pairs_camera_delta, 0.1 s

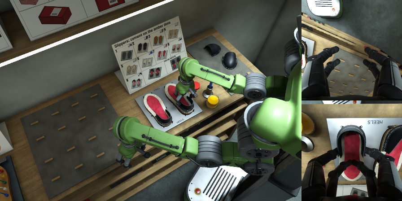R 171 -13 1345, 0 55 84, -85 44 -29, 53, tips 19 -34 146, 18 34 147, -18 5 147, -18 -5 147. L -77 230 1053, 1 55 84, -59 68 -44, 62, tips 19 39 147, 18 -39 147, -18 -39 146, -18 39 147. Base. Camera 1192, 0 -54 -84

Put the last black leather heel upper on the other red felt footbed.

R: position x=+0 y=+0 z=+0 grip=-15 thumb thumb_x=+0 thumb_y=+14 thumb_z=-3 index index_x=-2 index_y=-21 index_z=-5 middle middle_x=+0 middle_y=-20 middle_z=-11 ring ring_x=+0 ring_y=+21 ring_z=-11 | L: position x=+0 y=+0 z=+0 rotation rx=+0.0 ry=-0.1 rz=+0.0 grip=+1 thumb thumb_x=+0 thumb_y=+0 thumb_z=+0 index index_x=+0 index_y=+0 index_z=+0 middle middle_x=+0 middle_y=+0 middle_z=+0 ring ring_x=+0 ring_y=+1 ring_z=+0 | base forward=+0 left=+0 turn_left=+0.0
